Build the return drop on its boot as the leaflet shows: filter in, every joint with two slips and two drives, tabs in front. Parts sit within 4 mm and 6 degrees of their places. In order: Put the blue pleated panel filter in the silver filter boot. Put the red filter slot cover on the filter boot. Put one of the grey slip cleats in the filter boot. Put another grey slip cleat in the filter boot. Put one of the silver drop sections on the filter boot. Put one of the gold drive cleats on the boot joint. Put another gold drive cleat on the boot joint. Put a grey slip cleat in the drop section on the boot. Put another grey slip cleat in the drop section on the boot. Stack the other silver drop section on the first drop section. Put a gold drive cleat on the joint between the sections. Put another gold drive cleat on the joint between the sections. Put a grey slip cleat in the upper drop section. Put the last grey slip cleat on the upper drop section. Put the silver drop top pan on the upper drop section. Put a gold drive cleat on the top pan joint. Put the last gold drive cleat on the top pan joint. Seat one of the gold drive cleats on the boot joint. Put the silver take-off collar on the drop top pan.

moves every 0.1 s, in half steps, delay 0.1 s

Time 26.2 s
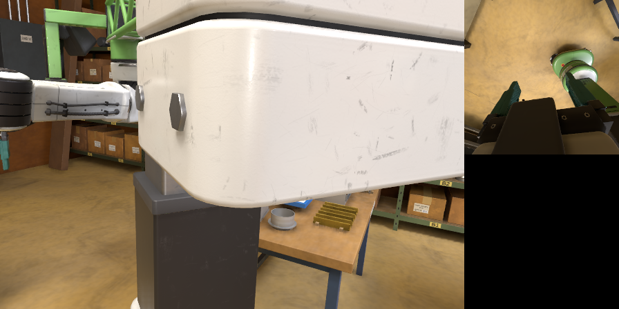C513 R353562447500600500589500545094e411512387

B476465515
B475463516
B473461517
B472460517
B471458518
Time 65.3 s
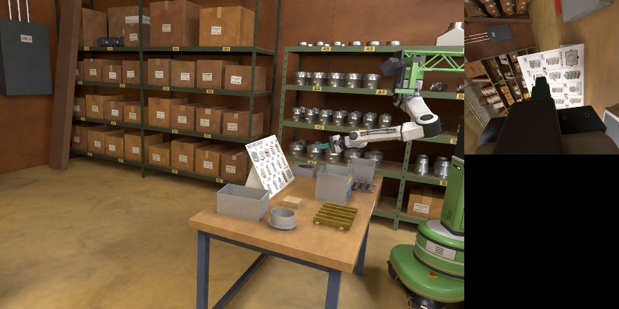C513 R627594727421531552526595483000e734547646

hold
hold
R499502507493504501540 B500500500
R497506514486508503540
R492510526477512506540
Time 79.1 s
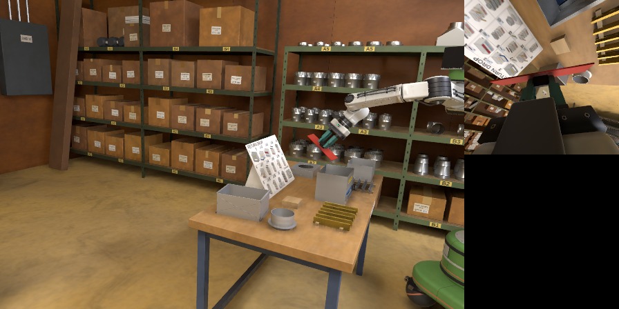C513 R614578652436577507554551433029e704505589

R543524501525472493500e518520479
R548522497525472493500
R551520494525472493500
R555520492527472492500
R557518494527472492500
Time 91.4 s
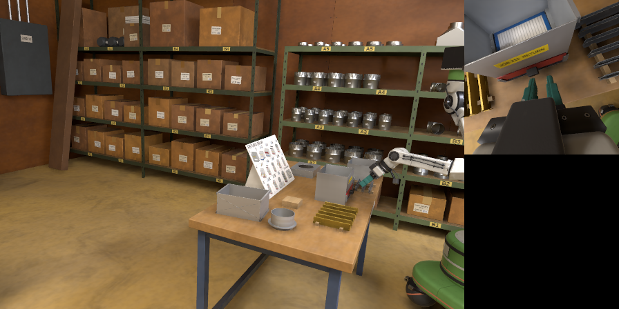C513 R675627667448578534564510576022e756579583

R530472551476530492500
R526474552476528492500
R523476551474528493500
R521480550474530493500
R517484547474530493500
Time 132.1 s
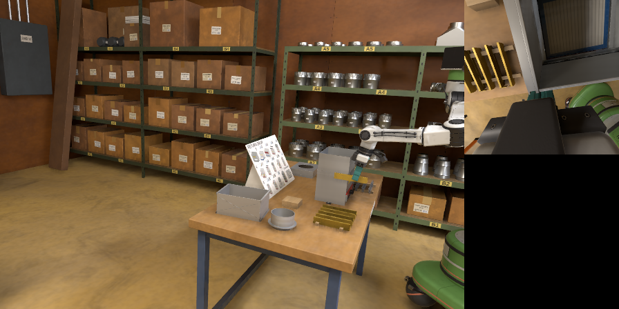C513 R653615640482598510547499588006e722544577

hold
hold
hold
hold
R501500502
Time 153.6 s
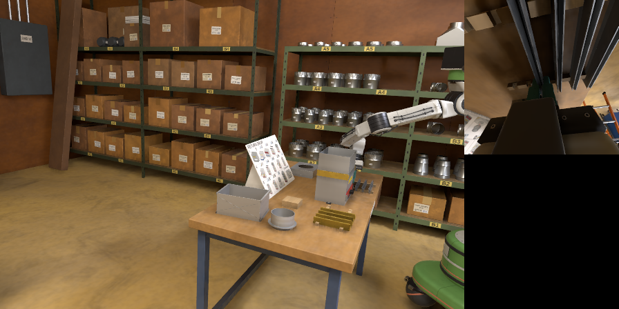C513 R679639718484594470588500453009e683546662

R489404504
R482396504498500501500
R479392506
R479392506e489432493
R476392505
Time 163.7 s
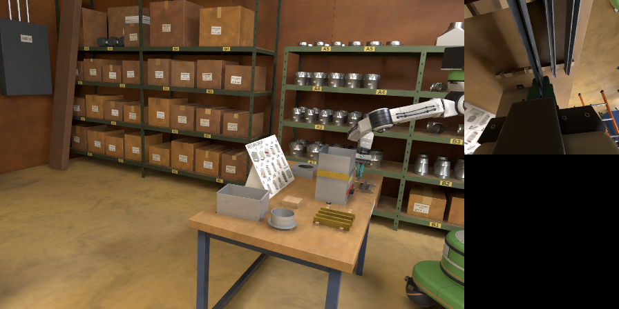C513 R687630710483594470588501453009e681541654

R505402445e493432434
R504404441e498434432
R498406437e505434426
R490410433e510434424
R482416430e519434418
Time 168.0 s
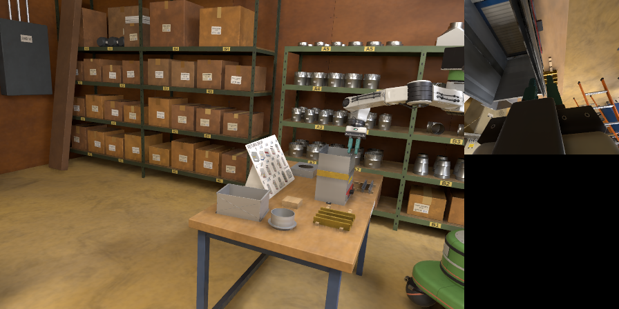C513 R653585658484594470588500453022e693507603

R501452502
R502464499
R499482498
R500494500
hold
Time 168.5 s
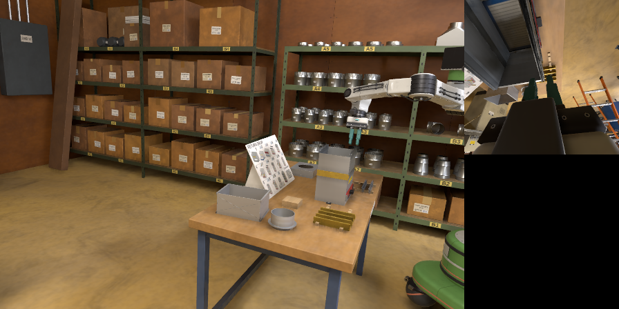C513 R653575658484594470588500453022e695501602

hold
R500498500
B501501500
B503502498
B506505496
B509508495
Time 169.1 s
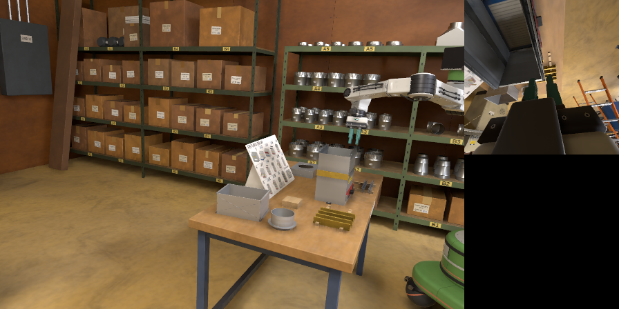C513 R652575658484594470588500452022e694501602

B512510493
B516513491
B519515489
B521517487
B524520486
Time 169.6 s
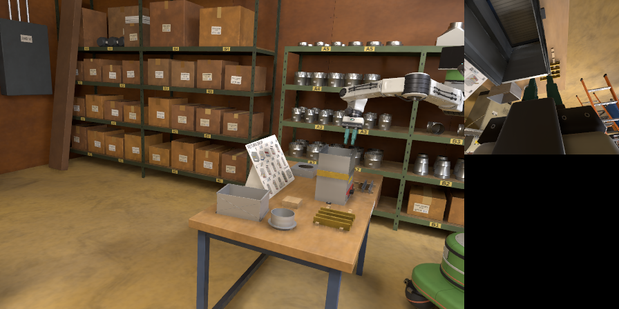C513 R645575656483594470586500449022e684501598

B527522485
B529524483
B531525482
B533527481
B535529480
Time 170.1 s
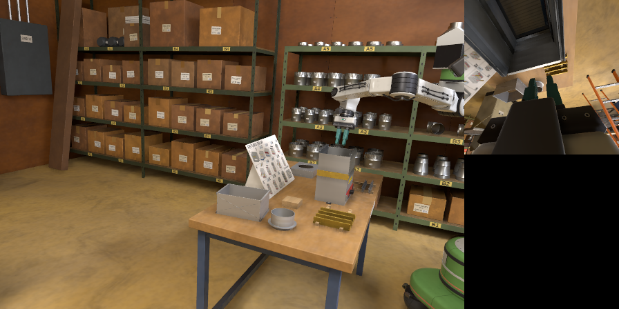C513 R632575652481594472582500443022e667501591

B537529479
R500500500 B538530478
B539531478
B539532478
B540532477
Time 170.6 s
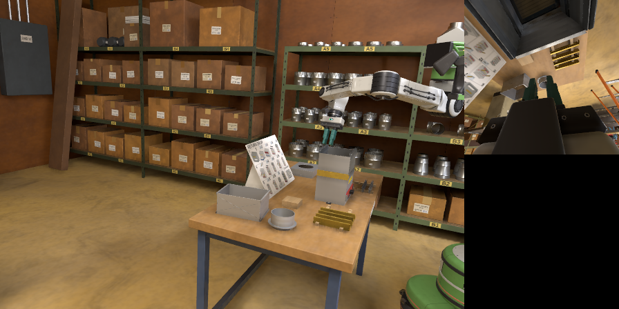C513 R616575648479594473578500437022e649501586

B540532477
B540532477
B539532477
B538531478
B538530478
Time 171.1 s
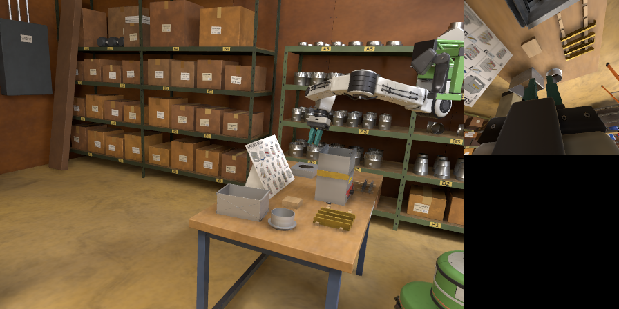C513 R598575646476594475572500431022e625501581

B537529479
B535528480
B533527481
B531526482
B529524483
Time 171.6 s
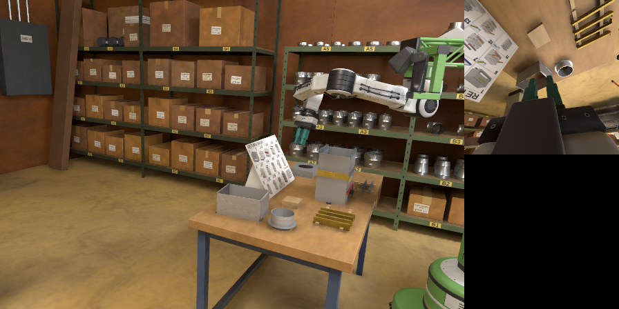C513 R581575645474594477566500425022e600501578

B527521485
B524519486
B521518488
B518515490
B516512491
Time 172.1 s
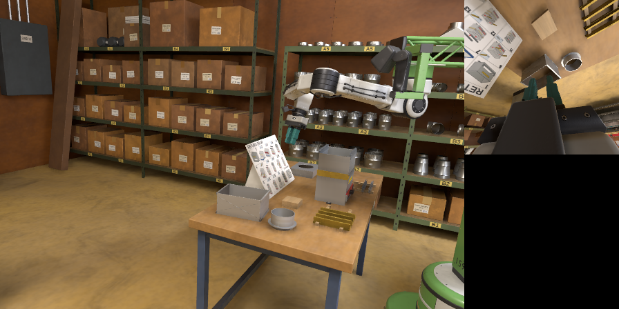C513 R570575645473594479562500422022e586501578

B513510492
B509508495
B505505497
B502502498
hold
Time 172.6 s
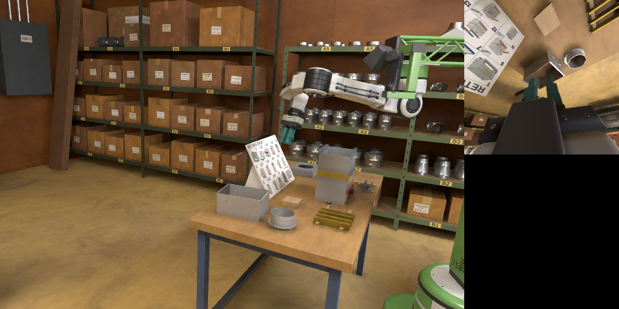C513 R567575646473594479561500420022e581501578

hold
R496502499500508500508
R490506499500518500500
R480512497500528500500
R470520493500536503500
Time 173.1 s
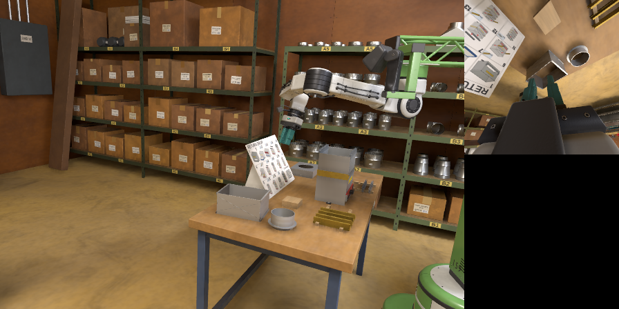C513 R565576646471594482551500414030e581502576

R459528490500540503500
R451532487500540503500
R441538483500538500500e504522467
R434544482500538500500e506524463
R426552480501540501500e506532466
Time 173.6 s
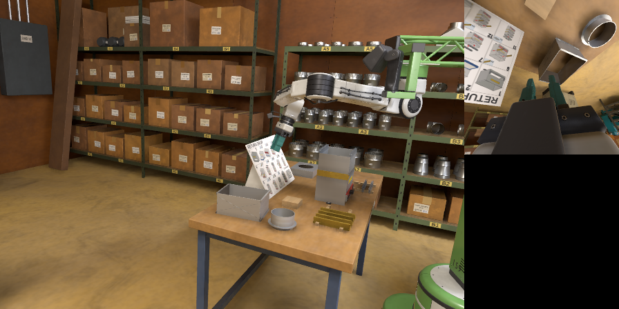C513 R551586642465594494517500402030e582507567

R422560479500540503500
R419566476500538503500
R421572477501536501500
R425576479501536501500
R432576480500534503500
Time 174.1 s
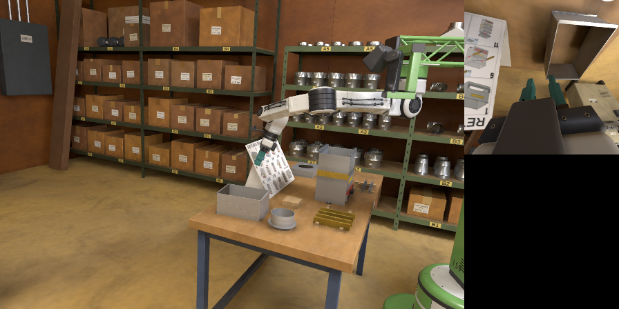C513 R530604637464593506483500401030e583522562

R445566484500532503500e504552499
R459554490501526501500e504542501
R475538494501516501500e503530503
R484526496501508501500e500522506
R493512499
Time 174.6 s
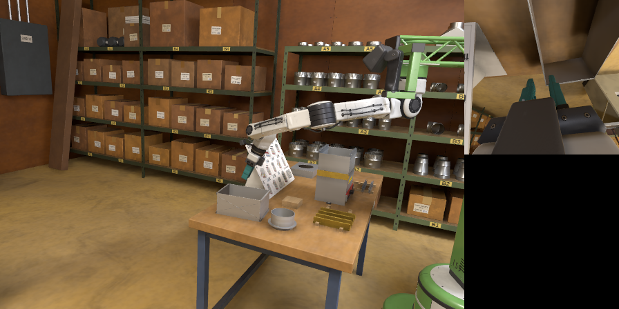C513 R520617634465593513464500407030e584532562

R497506500
hold
R500500500
hold
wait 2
R501518499
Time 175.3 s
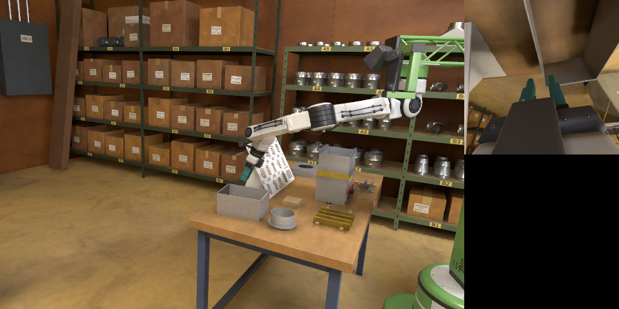C513 R520618634465593514464500407030e584532563

R503538494
R503554494
R501558496
R501560499
R501556499e501532518
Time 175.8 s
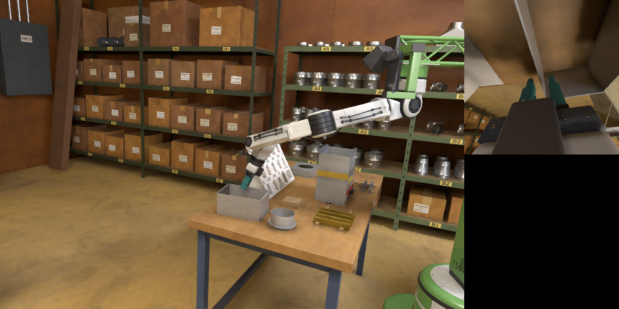C513 R520631633465593514464500407030e585541565

R500546500
R501534501
R500518500
hold
hold
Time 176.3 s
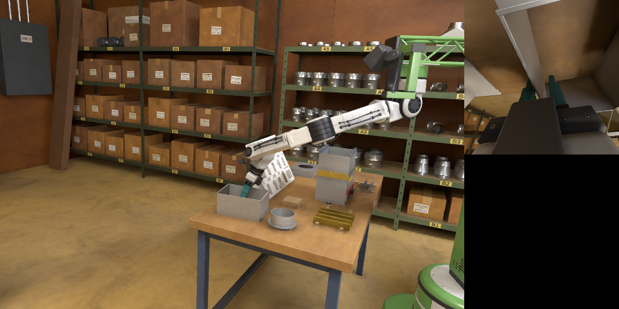C513 R520639633465593514464500407030e586546567

R500498500500500500470
hold
hold
hold
hold
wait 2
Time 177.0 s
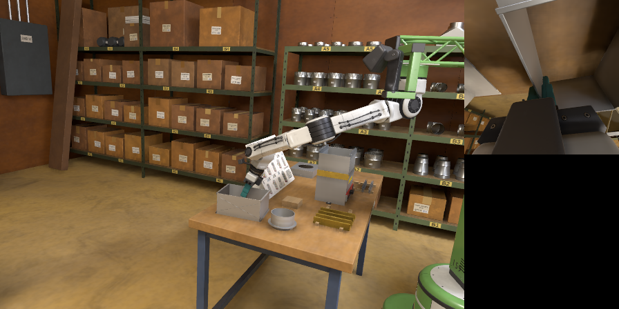C513 R520638633465593514464500407006e586546567

hold
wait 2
R503476500
R503448500500498500500
R504418504499494501500
R511400511497488500500e486426492
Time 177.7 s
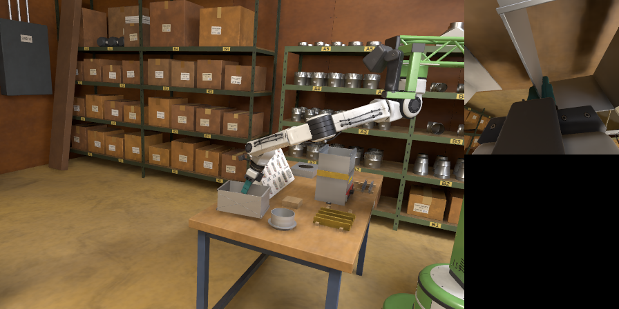C513 R521630633465593514466501406006e585540564

R521394518497478500500
R530396527497472500500
R541404535499470501500
R549408541500468500500e489434525
R558414544499466499500e487436538
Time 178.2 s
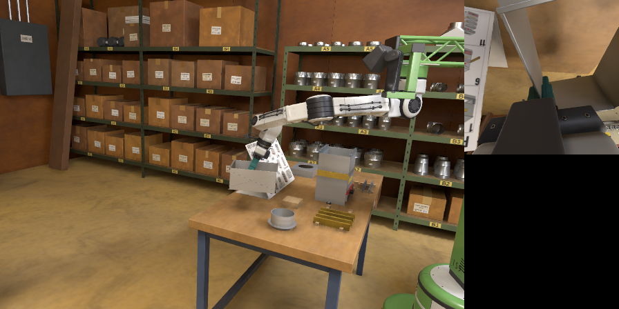C513 R528606639462593505488501401006e582525565

R562418545497466500500e490442541
R569422544497468500500e491448545
R571422540497468500500e494450542
R575426535499466499500e496452547
R578426533499466499500e499452544
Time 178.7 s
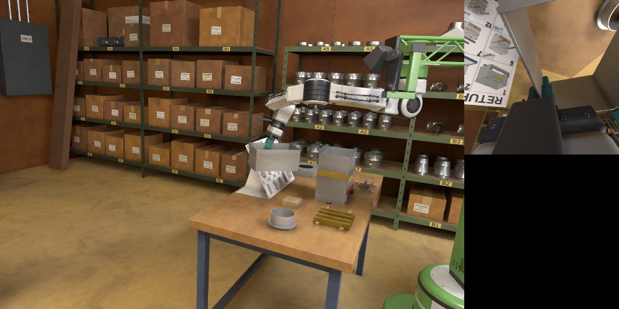C513 R547584651463593492522501402006e580508576

R582428528499466499500e500456545
R588432528499466499500e501460547
R592440530497466500500e501466552
R595448530497468500500e503470557
R598456533499470499500e504474561
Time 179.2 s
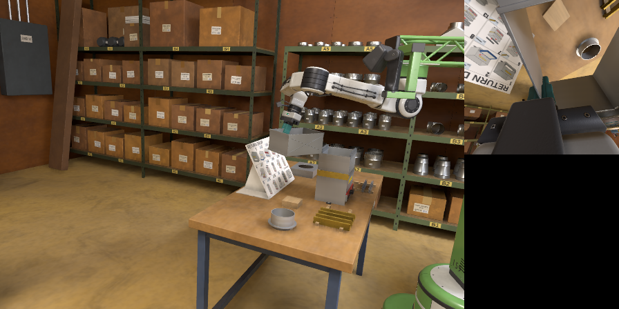C513 R569568658467593482551501414006e581499588

R602464534499470499500e506480568
R605472540497472497500e506488574
R606480541497472497500e507496578
R605486543499472499500e511498582
R603492544499472499500e520488588
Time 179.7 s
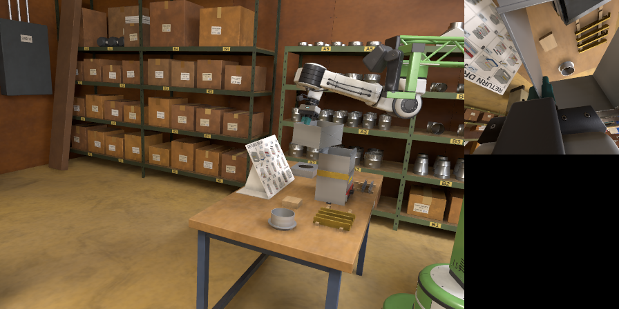C513 R596562668473593473572501431006e583496607

R602498545499472499500e525478585
R598500544500472497500e527490583
R585504537500474497500e521506569
R565506528499476496500e517512554
R545506520
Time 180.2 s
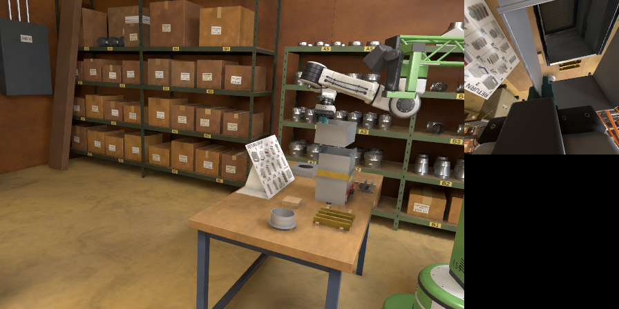C513 R618563677480593468587501451006e589494626

R528504514500496497500
R516502507
R506502503
R503500500499500496500
hold
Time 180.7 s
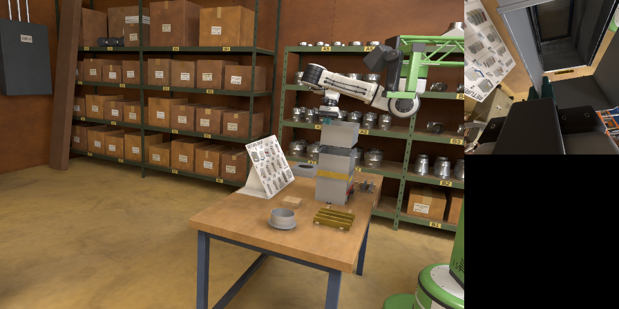C513 R622565679482593467588501453006e590496630

hold
hold
hold
R501514501
R501532499
R501540499
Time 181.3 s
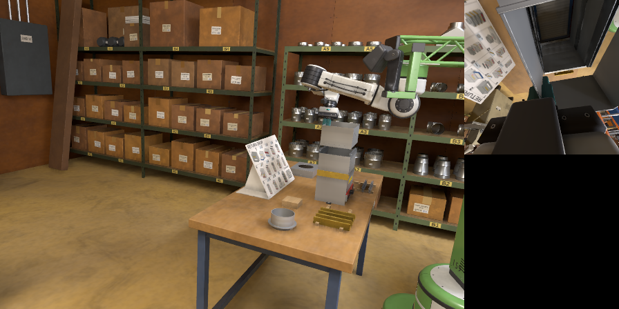C513 R622568679482593467588500453006e590498630

R501538499e497520503
R501534501e499516504
R501526499
R503512500
R503504500500500497500
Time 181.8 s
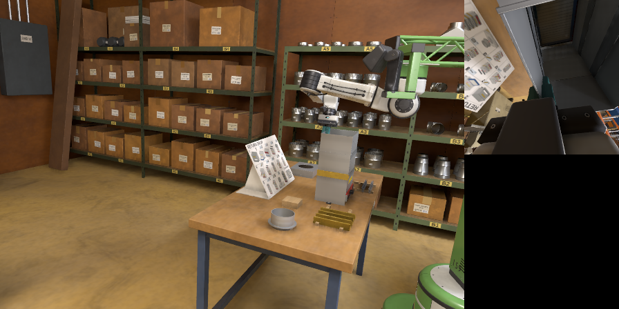C513 R623576679483593467588500453006e589502631

R500502500
hold
hold
R500498500
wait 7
R500500500500500500514
hold
hold
hold
hold
hold
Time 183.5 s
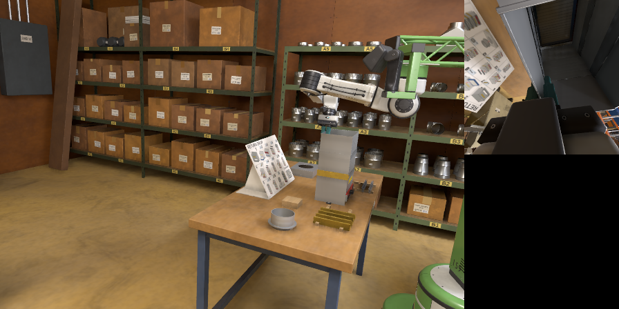C513 R622576679483593467588500453017e589502631

hold
hold
R501478499
R500454500
R500436500
R500432500e506462492
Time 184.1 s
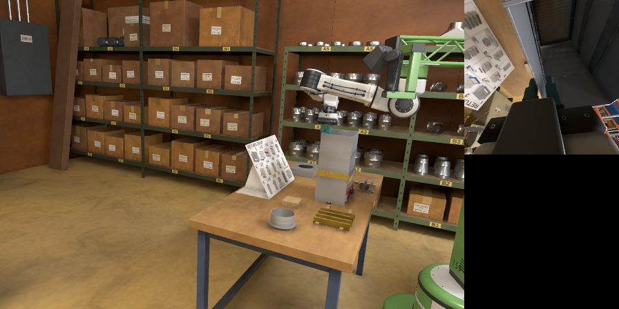C513 R622570679483593467588500453020e589499630

R501440499e507464493
R501458501e506472494
R500478500
hold
hold
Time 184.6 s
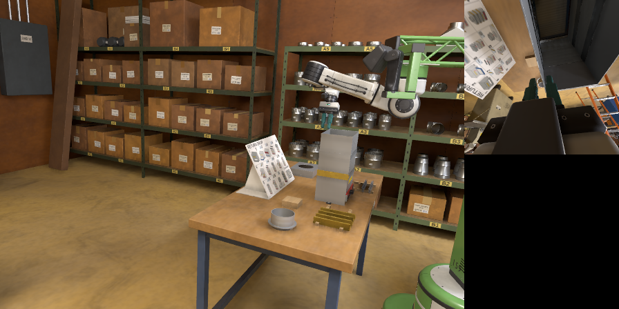C513 R622559679483593467588500453020e591493629

hold
B498499502
B494496509
B487493518
B480489526
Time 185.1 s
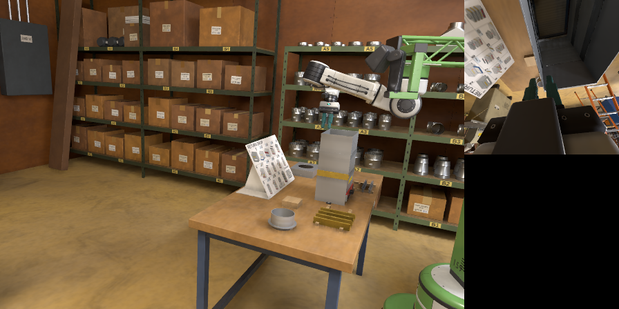C513 R623559677484593466590499456020e592493625

B474485535
B468481544
B463478551
B458475557
B455473562
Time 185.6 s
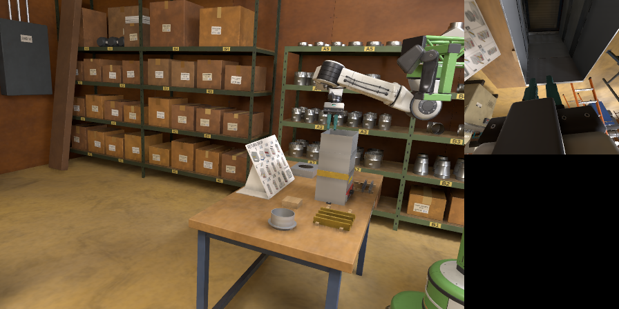C513 R627559661490593464596499472020e607493605

B452471566
B450470568
B450469569
B450469569
B451470567
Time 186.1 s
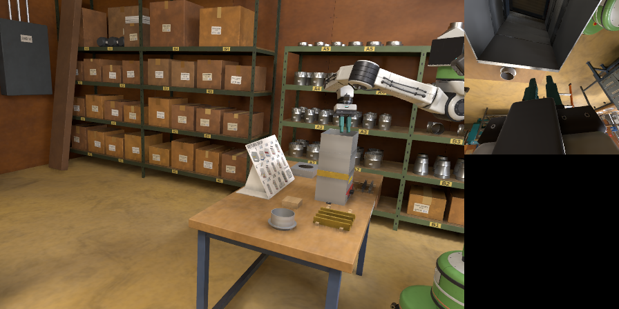C513 R639559641500593462600500498020e633493581

B453472564
B456474560
B460476555
B465479548
B470482540
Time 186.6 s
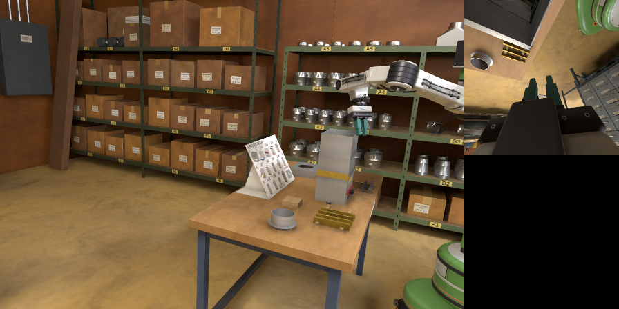C513 R653559627508593463598500520020e660493567

B476486532
B483491524
B490495514
hold
hold
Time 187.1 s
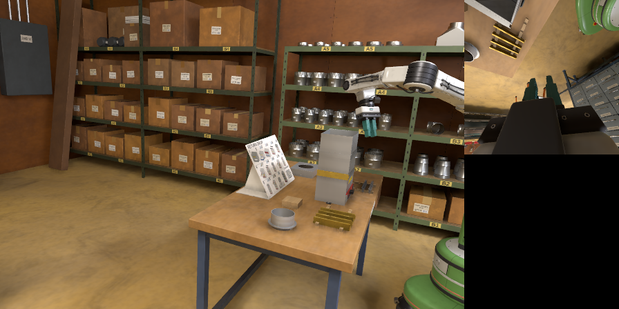C513 R658559622511593464596500527020e670493564

hold
hold
hold
hold
R494518496504494504503
R486542488508486508500
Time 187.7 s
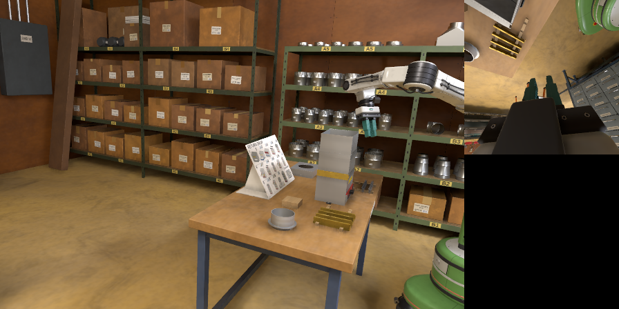C513 R658559622511593464596500527020e670493564

R476572478512480510500
R468592475514478510500e505552456
R463602471514476512500e507556458
R463604471514476514500e511562454
R466604473516474514500e513566456
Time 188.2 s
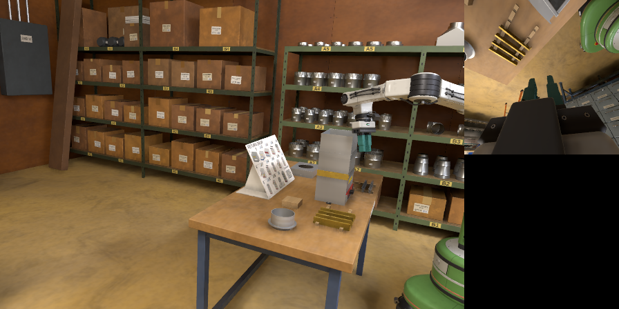C513 R650581616507597477589504546023e671507552

R465600473518472514500e517564458
R468590475518470516500
R470582479520470518500
R472580483520470518500
R472588483520468518500e529560463
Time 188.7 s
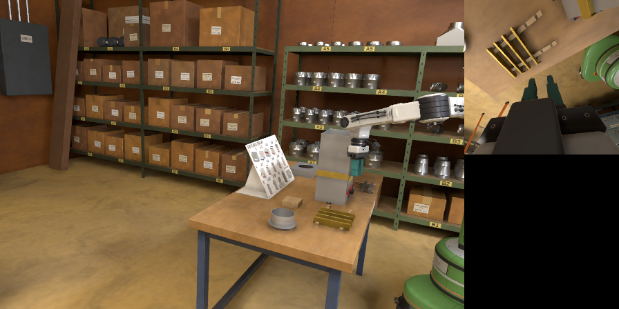C513 R641606610498600494573505568023e677524541

R472596481518468516500
R472598481518470516500
R476588482516474514500
R480568486514478512500e526552486
R488548492508486508500
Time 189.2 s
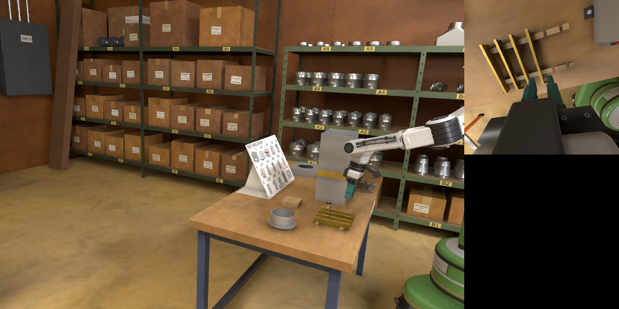C513 R634629605485599508552501586023e685542536

R494532494504494506500
R496516498
hold
hold
R502498500
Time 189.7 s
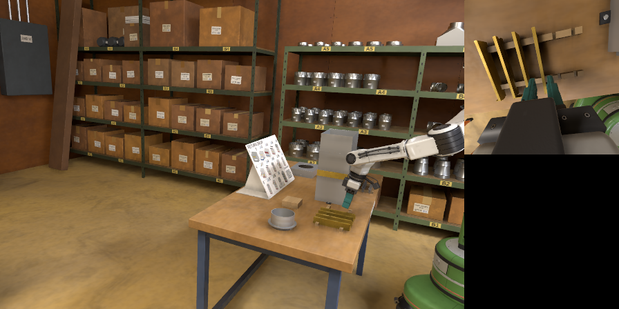C513 R633636604481598510548500588023e686545535

hold
hold
hold
R494514504
R488532508500498500500
R488544510
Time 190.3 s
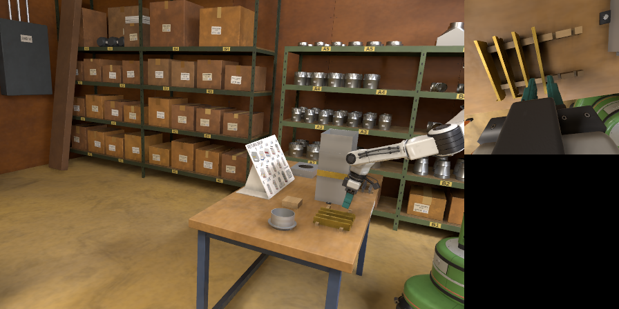C513 R632637605481598510548500588023e685547537

R492544506
R496538504e496518516
R498528500
R500514500
hold
